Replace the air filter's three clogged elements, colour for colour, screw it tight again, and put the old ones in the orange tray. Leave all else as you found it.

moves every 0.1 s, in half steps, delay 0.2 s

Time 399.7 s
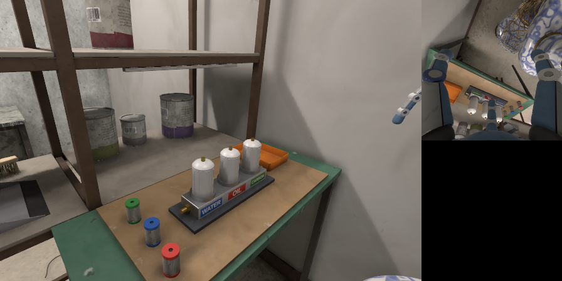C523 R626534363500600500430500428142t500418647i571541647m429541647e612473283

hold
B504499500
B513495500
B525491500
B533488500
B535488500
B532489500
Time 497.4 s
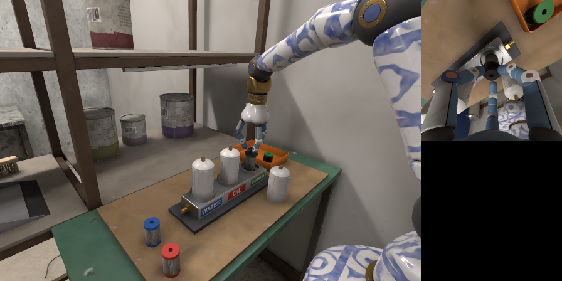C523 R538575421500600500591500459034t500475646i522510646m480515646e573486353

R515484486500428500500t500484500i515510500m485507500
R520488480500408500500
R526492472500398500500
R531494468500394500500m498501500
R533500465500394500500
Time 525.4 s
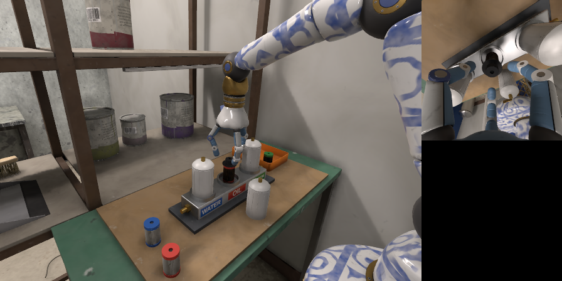C523 R518574401500600500596500473064t500460647i535520646m465520646e570483346

R500508500t500513500i490494500m510494500
Rt500512500i490494500m510494500
Rt500506500i490494500m509495500
Ri495497500m505497500
Rt500505498i496498498m503498498
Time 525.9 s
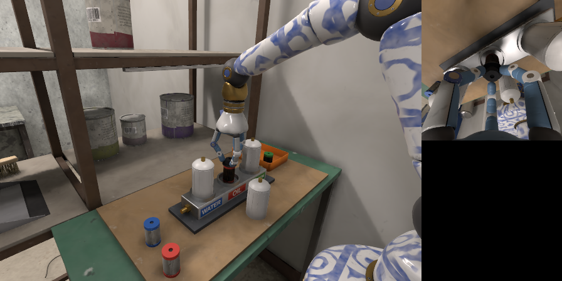C523 R518578401500600500596500473028t500480647i520512647m480511647e570484347

Rt500512495i489494494m509495495
R500500500t500516492i483490490m515492491
Rt500513494i486491492m512493493
R501498498501496498500t500514493i484490491m514491492
R501498498500468500500t500516492i482489489m516490490
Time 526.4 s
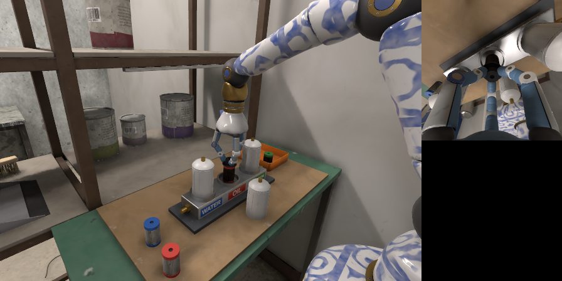C523 R518578402500600500596500473021t500483647i517510647m485509646e570484347

R501498498500434500500t500514493i484490491m514492492
R501498498500410500500t500516493i483488490m516491491
R501498498500396500500t500517491i481487488m518490489
R503498500500390500500
R503498500502390501500e521502515
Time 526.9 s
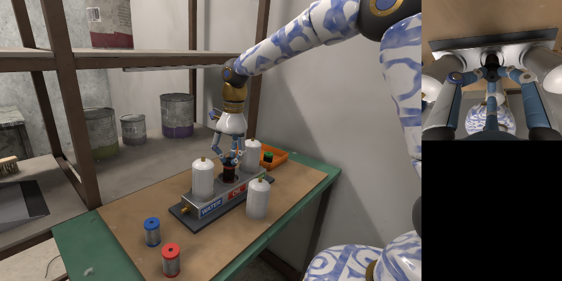C523 R518578402500600500597500524020t500483647i517510646m485509646e571484348

R503498500500392503500
R504496501499390502500
R503496502500390500500
R502498501500390500500
R502498501500390500500
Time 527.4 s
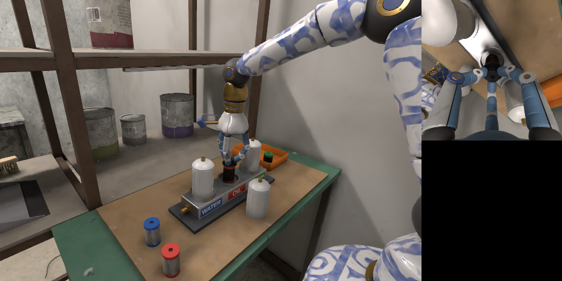C523 R518578402500600500529500596020t500483646i517510646m485509646e575485352

R502496501500390500500
R500496503502390501500e520508520
R500496503500390503500
R500496503499390502500
R500496503500390500500
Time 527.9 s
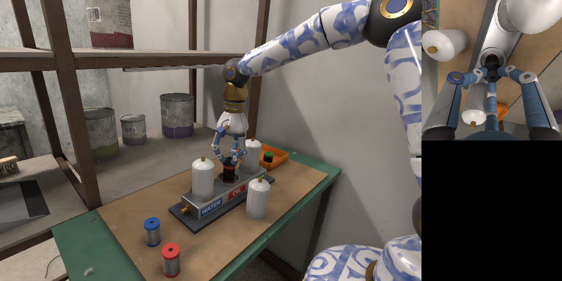C523 R518578402500600500433500575020t500483646i517510646m485509646e579486356

R500496503502390501500
R499496502502390501500e521514525
R499496502500390500500
R499496502500390500500
R497496500502390501500t500516492i480486488m517488490
